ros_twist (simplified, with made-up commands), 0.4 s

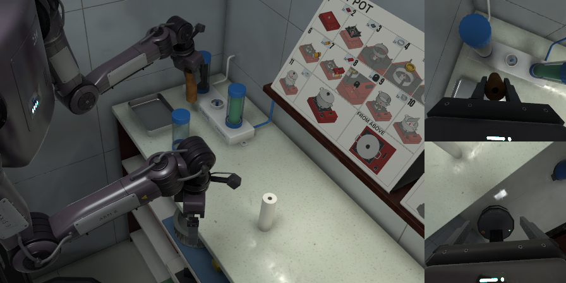R 442 -30 176, 0 0 -100, 0 -100 0, 110. L 426 573 164, 21 22 -95, 73 -68 0, 37. Base. Camera 437 -746 1082, 4 74 -67, 100 -1 5

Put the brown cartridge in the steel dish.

right_twist: {linear: {x: 0.001, y: 0.000, z: 0.000}, angular: {x: 0.00, y: 0.00, z: 0.00}}
right_gripper: {position: 0.110}
left_twist: {linear: {x: -0.217, y: -0.030, z: -0.044}, angular: {x: -0.05, y: 0.03, z: 0.24}}
left_gripper: {position: 0.032}
cmd_vel: {linear: {x: 0.000, y: 0.000}, angular: {z: 0.000}}
